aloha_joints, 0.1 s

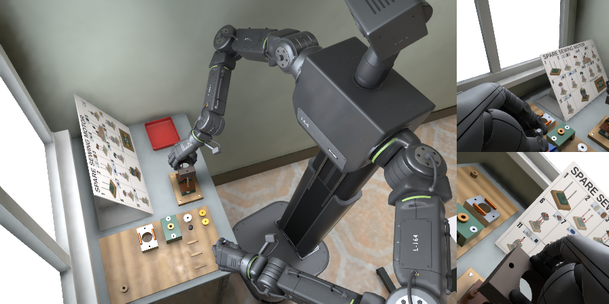R joints 4 64 -45 122 7 -60 74, 391 -279 172, 0 0 -100, 99 -15 0, 51, tips 13 8 105, 17 72 105, 3 71 105, -11 71 102, -23 72 92. L joints 94 48 -132 112 79 3 45, 444 64 293, -25 -57 -78, -86 51 -10, 1, tips 13 -31 105, 21 -45 106, 5 -45 106, -9 -36 47, -18 -35 43. Torso joints 941. Base. Camera 661 303 1220, -34 -44 -83, -85 52 8
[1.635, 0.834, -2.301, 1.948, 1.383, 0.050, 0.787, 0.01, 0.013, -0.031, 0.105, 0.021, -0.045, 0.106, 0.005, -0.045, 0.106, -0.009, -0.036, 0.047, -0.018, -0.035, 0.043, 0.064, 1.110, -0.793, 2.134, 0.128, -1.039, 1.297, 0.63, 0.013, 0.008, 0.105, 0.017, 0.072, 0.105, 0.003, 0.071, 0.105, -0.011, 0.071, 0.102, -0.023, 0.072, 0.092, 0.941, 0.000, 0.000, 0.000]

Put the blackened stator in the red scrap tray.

[1.632, 0.836, -2.298, 1.948, 1.383, 0.050, 0.784, 0.00, 0.016, -0.043, 0.101, 0.019, -0.039, 0.104, 0.005, -0.039, 0.103, -0.009, -0.035, 0.047, -0.018, -0.034, 0.044, 0.071, 1.125, -0.788, 2.158, 0.147, -1.055, 1.295, 0.44, 0.015, 0.046, 0.094, 0.017, 0.052, 0.102, 0.003, 0.057, 0.102, -0.010, 0.065, 0.102, -0.023, 0.071, 0.092, 0.942, 0.000, 0.000, 0.000]
